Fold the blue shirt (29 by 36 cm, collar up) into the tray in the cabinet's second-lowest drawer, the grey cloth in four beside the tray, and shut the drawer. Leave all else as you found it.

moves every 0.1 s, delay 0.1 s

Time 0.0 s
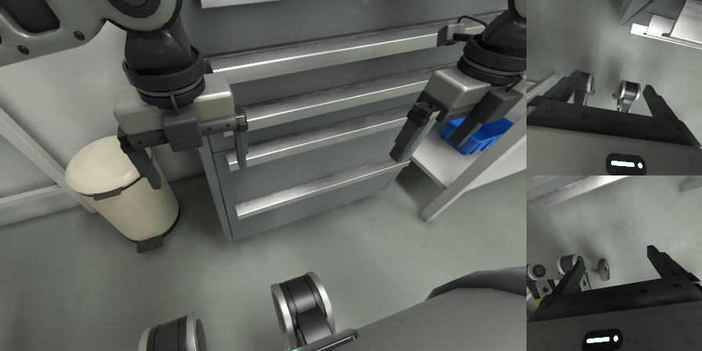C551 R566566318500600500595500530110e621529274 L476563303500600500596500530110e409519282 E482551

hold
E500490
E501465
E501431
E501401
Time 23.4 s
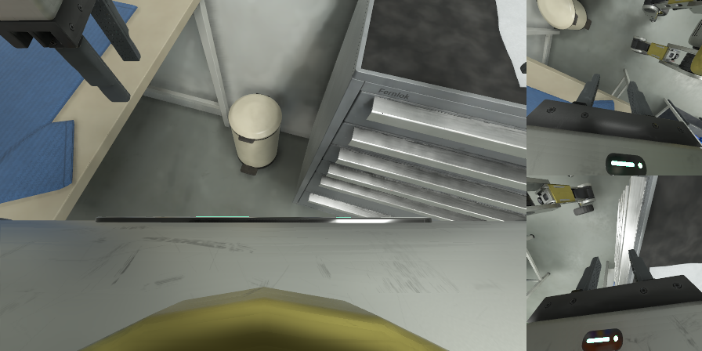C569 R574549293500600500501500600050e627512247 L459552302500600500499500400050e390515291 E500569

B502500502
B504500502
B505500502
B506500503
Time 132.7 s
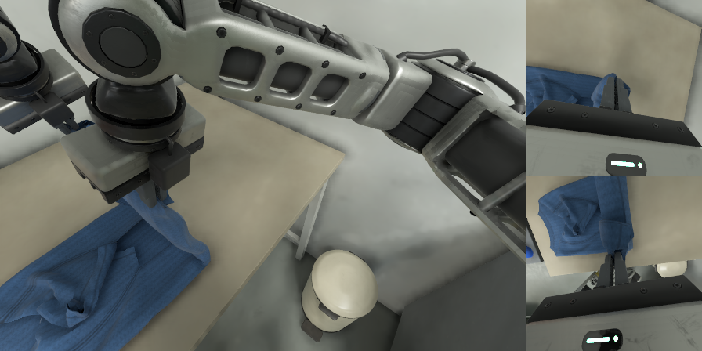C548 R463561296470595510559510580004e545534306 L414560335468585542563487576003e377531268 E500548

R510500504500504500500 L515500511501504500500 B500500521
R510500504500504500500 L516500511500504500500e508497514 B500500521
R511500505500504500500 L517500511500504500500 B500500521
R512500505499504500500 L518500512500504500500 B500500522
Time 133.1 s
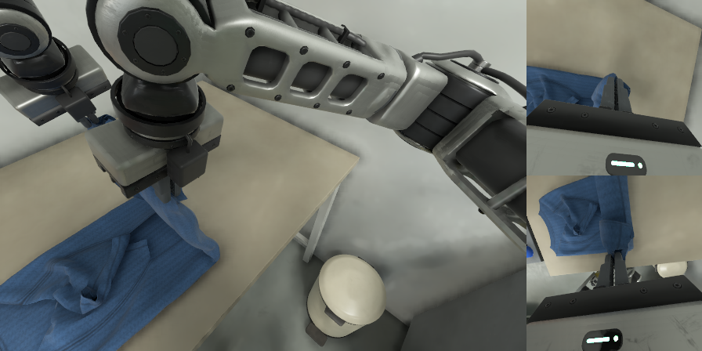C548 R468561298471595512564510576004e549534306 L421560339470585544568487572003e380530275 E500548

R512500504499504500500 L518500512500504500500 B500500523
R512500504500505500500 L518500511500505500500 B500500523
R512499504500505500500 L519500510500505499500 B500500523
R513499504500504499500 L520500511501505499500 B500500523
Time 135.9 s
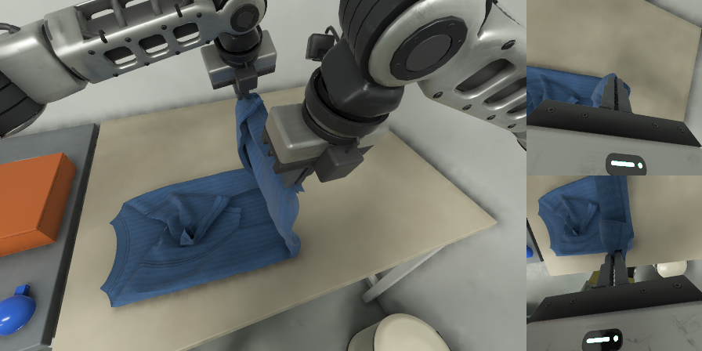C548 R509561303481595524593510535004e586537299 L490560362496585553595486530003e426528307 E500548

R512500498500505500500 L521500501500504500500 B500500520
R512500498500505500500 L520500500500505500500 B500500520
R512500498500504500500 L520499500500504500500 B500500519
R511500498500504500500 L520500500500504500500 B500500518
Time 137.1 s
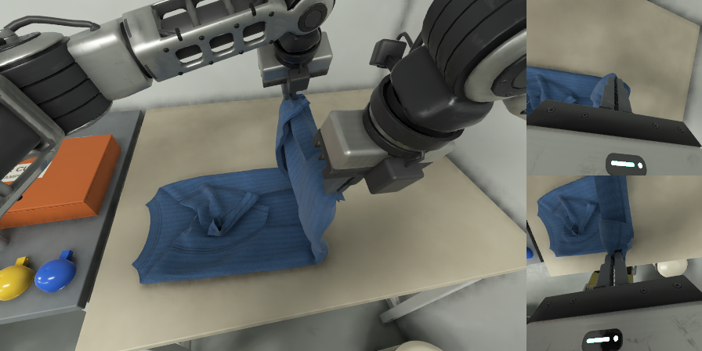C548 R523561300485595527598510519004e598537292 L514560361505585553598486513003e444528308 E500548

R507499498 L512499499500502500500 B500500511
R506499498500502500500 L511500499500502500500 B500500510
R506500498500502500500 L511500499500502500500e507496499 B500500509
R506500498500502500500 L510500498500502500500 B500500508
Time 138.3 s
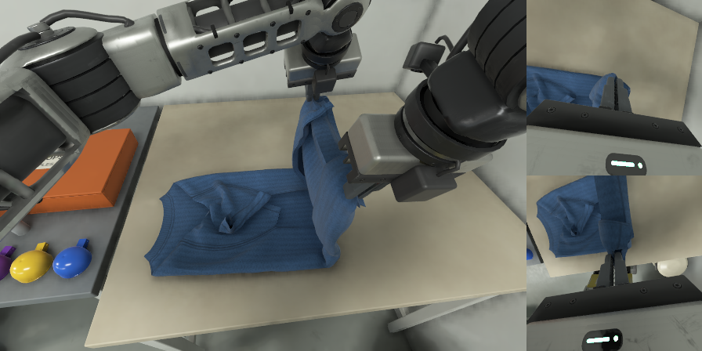C548 R529561297487595528599510511004e603536288 L525560360509585552599486506003e453527307 E500548

R501500500
R501500500 L501500500
hold
hold
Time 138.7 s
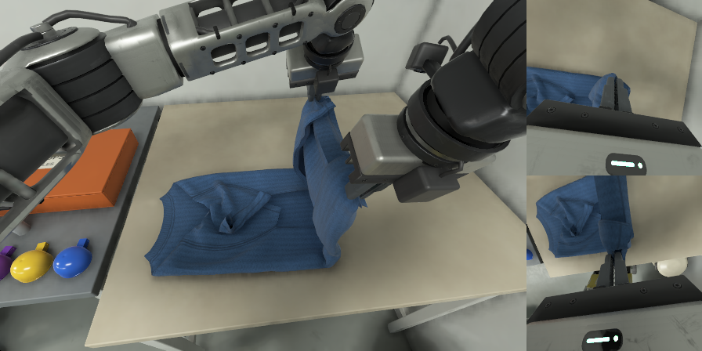C548 R530561297487595528599510511004e604536288 L526560360509585553599486505003e454527307 E500548

hold
hold
hold
L500500500
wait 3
R496501500 L496502500
R493503500499500500500e496495504 L492503500499500501500
R489505500e494491506 L489505500498500501500
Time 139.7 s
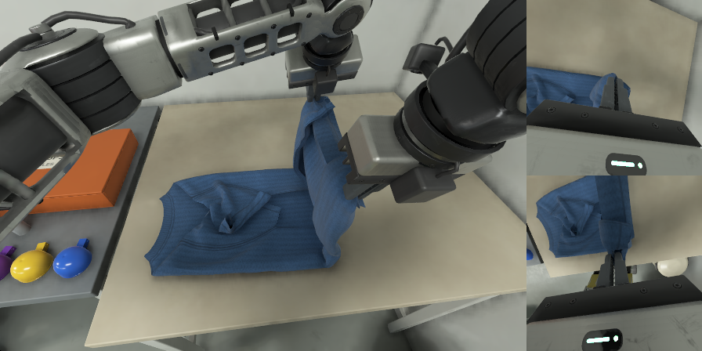C548 R529561297487595528599510511004e603537288 L525561360509585552599486505003e453527307 E500548

R487506499498500500500e492487507 L487506499497500501500
R484507499e488490510 L484507499497499501500
R482507499498500500500e484495512 L481507499497499501500
R480508499497500500500e479501514 L478509499497500502500
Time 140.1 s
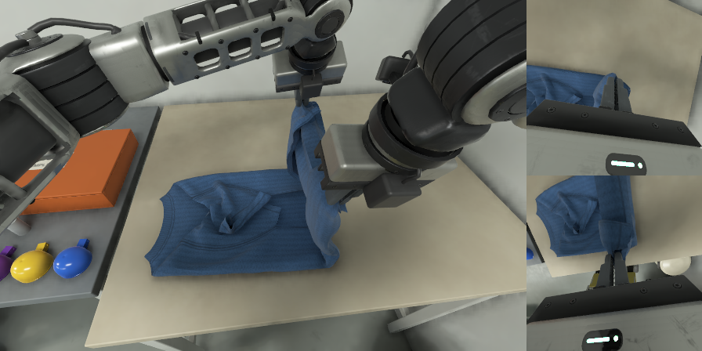C548 R524564297487596526599510510004e599532291 L520563359507587549599488506003e449529308 E500548

R478509500497500500500e477504514 L477509499496500502500
R478511499497499500500e477504512 L477511499496499502500
R479513499497499499500 L478512499496499501500
R480515498497500499500 L479515498497500500500
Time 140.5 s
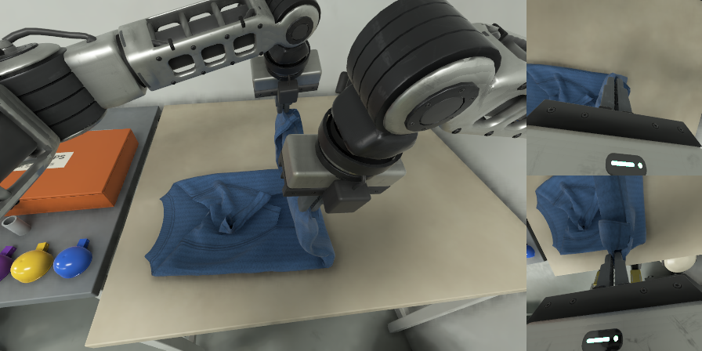C548 R514569297488597521599510511004e590534297 L509568359504590544599492508003e441531308 E500548

R480515499498500499500 L480516499497500500500
R480515499498500499500 L481516499497500500500
R481516498497500499500 L481516499497500499500
R481516498497500499500 L481516499497500499500
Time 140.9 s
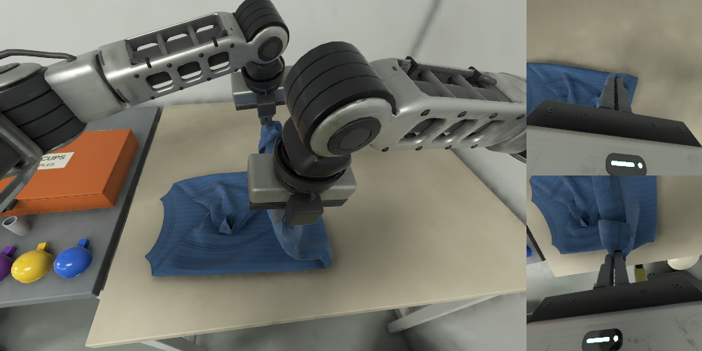C548 R505576296490598517599508510004e580537302 L500575358505592540599492508003e433535307 E500548

R481515499497500499500 L480516499497500499500
R481516499497500499500 L481516499497500499500
R481516499497500499500 L481516500497499499500
R481516499498500499500 L481516499497499499500
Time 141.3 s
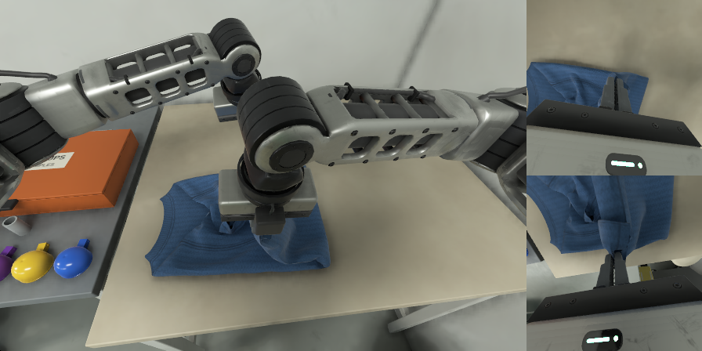C548 R497583296492599512599507510004e572541304 L492582358506593536599490508003e426539305 E500548

R481516499498500499500 L481516499497500499500
R481516498497500498500 L481517499497500499500
R481516499 L481517499497500498500
R482516499498500498500 L481517499498500497500
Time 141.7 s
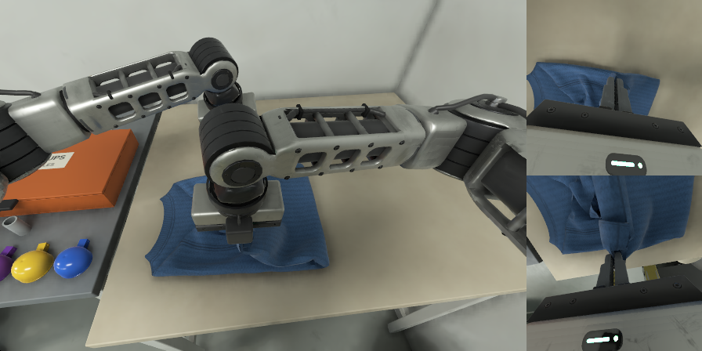C548 R488590296494599509599505509004e563544305 L483590358507595531599489509003e419543303 E500548

R482516498498500498500 L482516499498501496500e481505491
R482517498498500498500 L483517499497501496500
R482517499499500497500 L483517499497500496500
R482517499499500497500 L482517499498500496500
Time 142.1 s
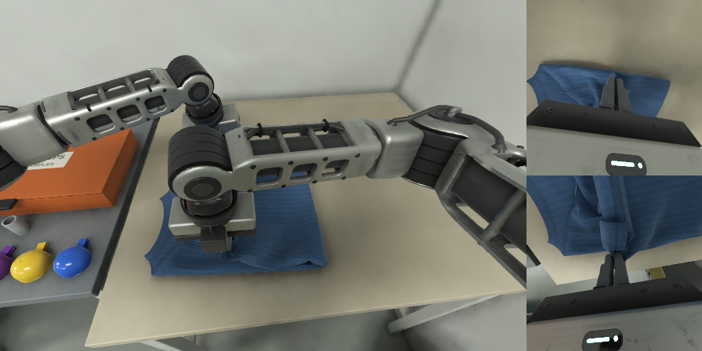C548 R481596295497600506600502509004e553548305 L476596357512595528598485509003e412546299 E500548

R483517499498500497500 L482517499498501496500
R483517499498500498500 L482517499498501496500
R483516499499500498500 L483517499497500496500
R484515499499500498500 L484516499497500496500
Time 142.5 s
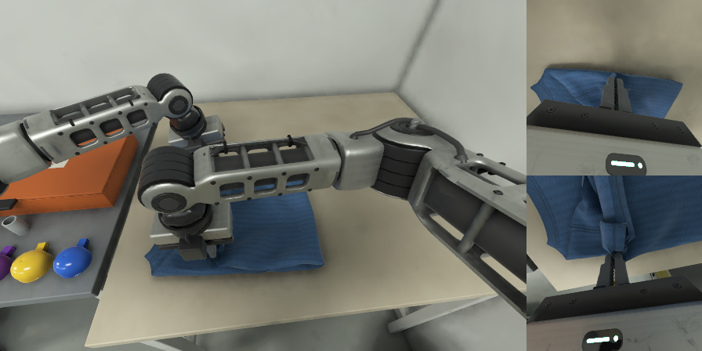C548 R473605295502600503600497509004e544551303 L467604357519595524597479509003e405550295 E500548

R485514499499500498500 L485514499498500496500
R487512499499500498500 L487512499499501497500
R489510499499500499500 L489510499499501498500
R492508499499500499500 L491508500499500498500
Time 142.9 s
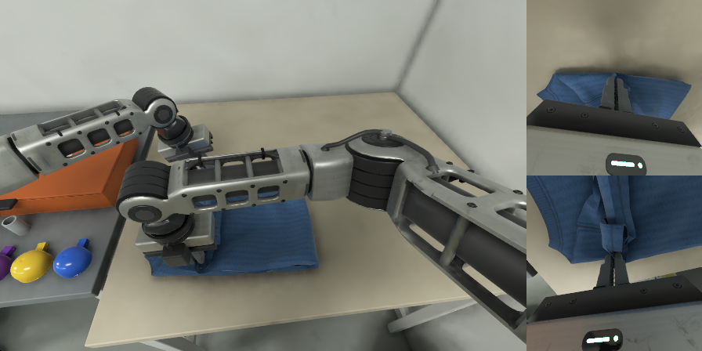C548 R467610295506600502599494509004e536553301 L462610357524595521596474509003e402553291 E500548

R494506499e491499498 L493506500
R496503500 L496504499499500499500
R498501500500500500500
R500500500
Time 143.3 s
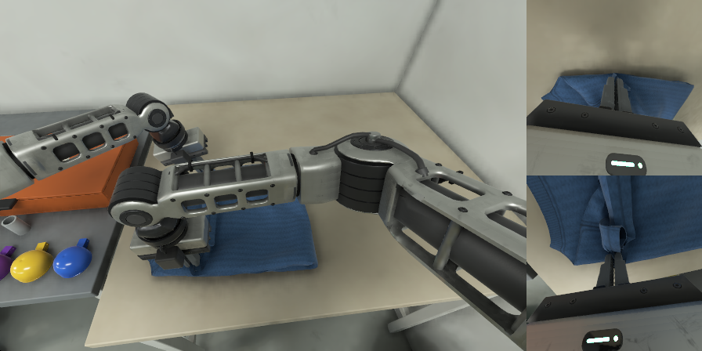C548 R464612294507600501599493509004e532553300 L459612356526595520596472509003e400554289 E500548

hold
hold
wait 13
R497501501 L498501499
R495502501 L495503497
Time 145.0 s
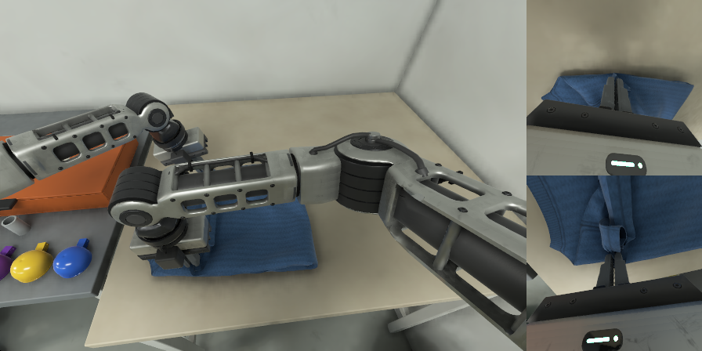C548 R464612294507600501599493509004e532553299 L459612356526595520596472509003e400554289 E500548

R493503500500500501500 L493504497
R491504499500500502514 L492504499500500501515
R491504500499500503500 L492504499500500502500
R493503500499500504512 L492503499500500504519
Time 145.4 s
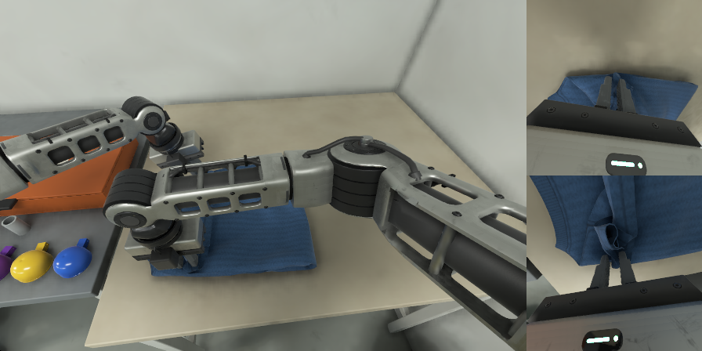C548 R461614294505600501599495509018e530554299 L457613356525595520596473509012e399554288 E500548

R493502499500500505500 L492502499499500505500
R492502499500500505500 L492502499499500505500
R490502499499500505500 L491502499500500504500
R490501499499500505500 L490501499500500504500
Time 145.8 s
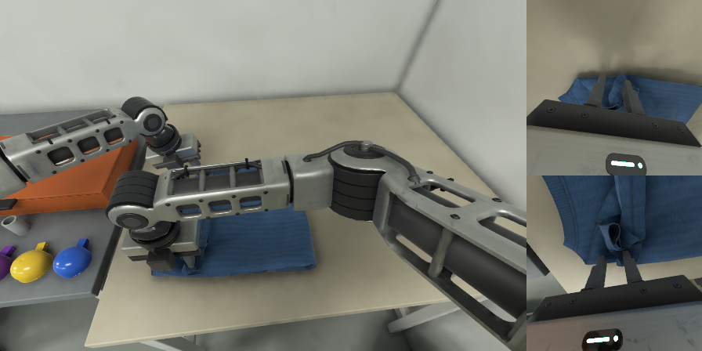C548 R457615294498600500600502509030e530555298 L452615355518596519597480509031e398553288 E500548

R487501499500500505500 L487501499499500506500
R485501498500500506500 L485501499499500507500
R483501498499500507500 L483501498499500507500
R483501498499500507500 L483501498499500507500e496493499
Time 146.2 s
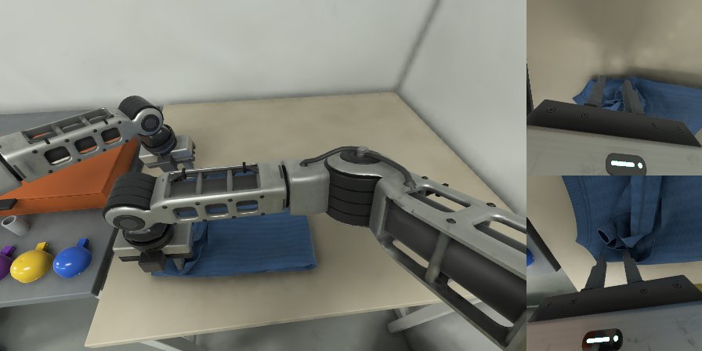C548 R452615294489599499599511509030e529557297 L447615355510598518599488509031e398552288 E500548

R483500498499500507500 L483501499500500506500
R483499498500500507500 L483499499500500505500
R484497499500500506500 L484497498499500504500
R485493499499500505500 L485493498499500504500
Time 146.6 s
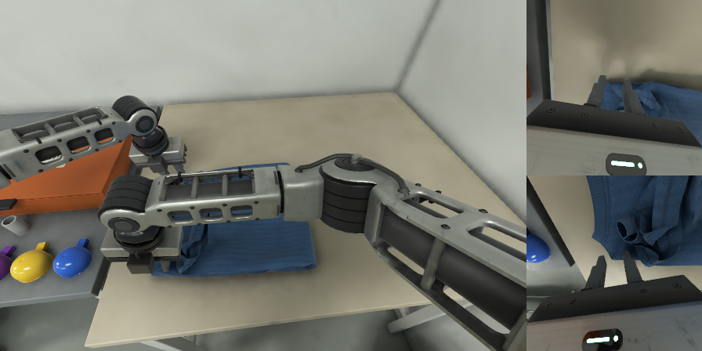C548 R444615293479598498597521509030e528559295 L439615354502598518600497509031e396550287 E500548

R488489499499500504500 L488489498
R490484498500500503500 L490484499500500501500
R494478499500500502500e498488504 L494478500
R497474500500500502500 L497473500
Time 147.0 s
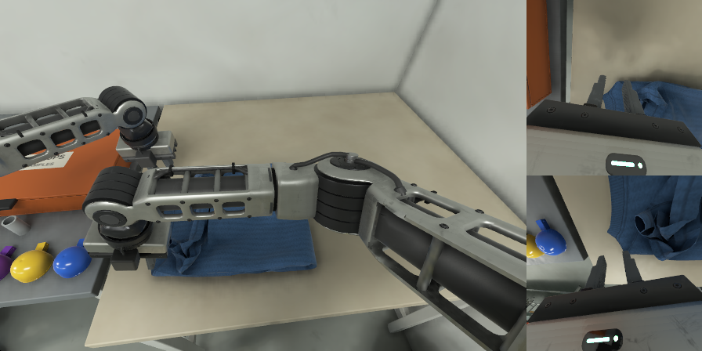C548 R439611292474597498596526509030e526558295 L435611353499598517600500509031e393548286 E500548

R499472500 L499471500
R500473500 L500474499
R500483500 L499484500
L500495500
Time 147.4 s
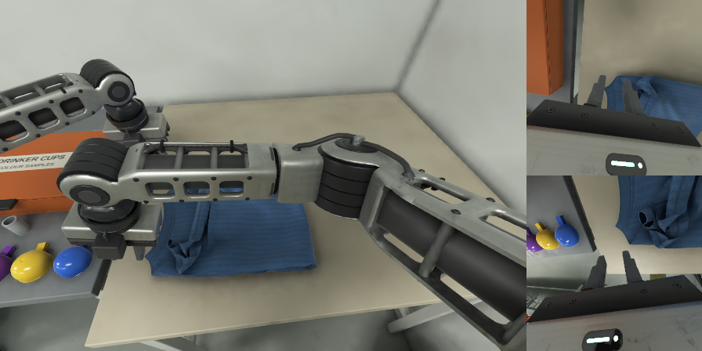C548 R439598293473596498596528509030e525553297 L434598353499598517600500509031e392544286 E500548

hold
hold
R506497501501500498500 L499498499
R514492501502500496500 L498496498
R521488502503500494500 L498494496
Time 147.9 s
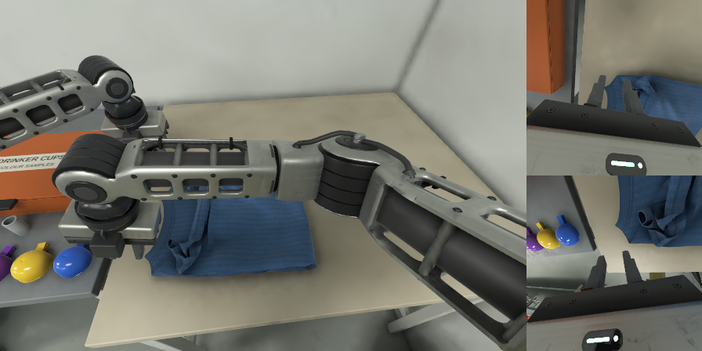C548 R440597292474596498596526509030e526552298 L433598353499598517600500509031e391543286 E500548

R525486502503500492500 L498493495501500500500
R530484503504501489500 L497492495501500499500
R536482504505501488500e511481509 L496490494
R539483505505501491500e518483510 L496489493501500499500
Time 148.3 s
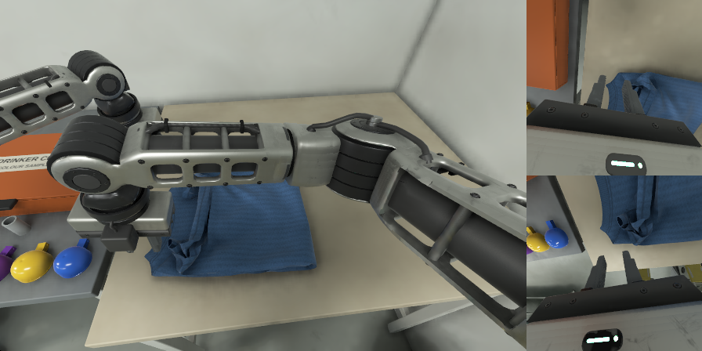C548 R450591293486599503599514510030e529547300 L432594351499598518600499509031e389542284 E500548

R541485507504501494500 L497489493
R542488509502501497500 L497489493
R542491510502501499500 L497489492501500499500
R542492510502501499500e540494506 L497489492
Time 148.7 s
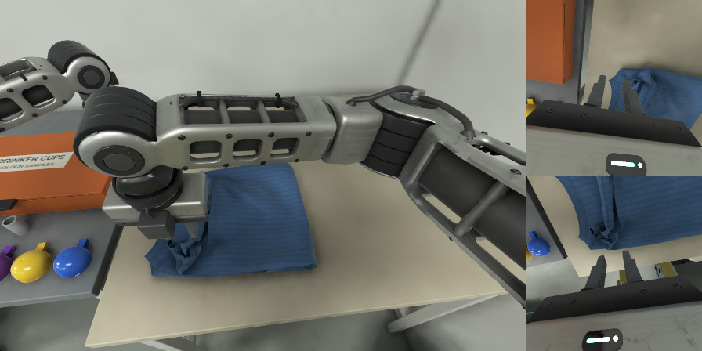C548 R468585296495599509600504509030e541542305 L431590348500598519600498509031e386540281 E500548

R541491510502501499500e541482505 L497488492
R542491511502501499500e541483502 L497489492500501500500
R543492510502501499500e541490498 L498489492501501500500
R542492510502501499500e541495495 L498489492501501500500
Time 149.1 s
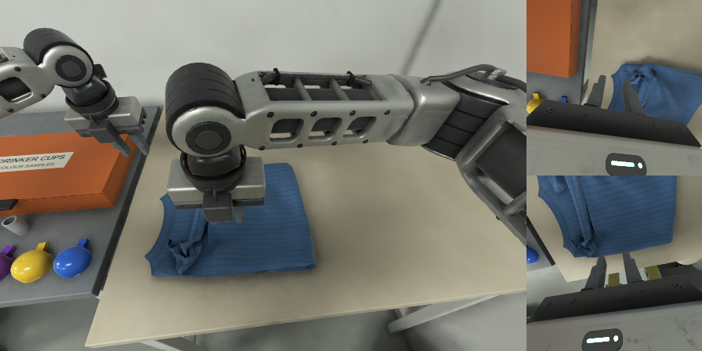C548 R486581300496599513600503507030e559537306 L430585345501598521600497509031e384538278 E500548

R542492510502502499500e541495492 L498489492501501500500
R542492511502502499500e542494490 L498490491501501501500
R542492511502501499500 L499489491501501501500e495495494
R542491510502501499500 L499489491500502500500
